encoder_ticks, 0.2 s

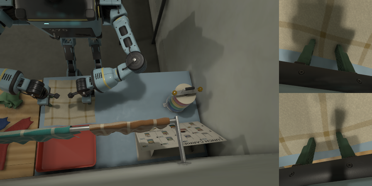R joints 106 38 -104 109 74 -73 -15, 442 -158 13, 0 0 -100, 100 -1 0, 46. L joints 110 24 -109 103 78 -70 -8, 443 78 13, 0 0 -100, -100 0 0, 45. Torso joints 406. Base. Camera 832 251 1106, -35 13 -93, 9 99 10
3250,2478,863,3291,2893,1214,1882,46,3297,2317,808,3219,2941,1246,1961,45,406,0,0,2048

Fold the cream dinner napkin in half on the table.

3246,2477,863,3288,2890,1217,1887,43,3292,2315,806,3214,2938,1250,1959,45,405,0,0,2048
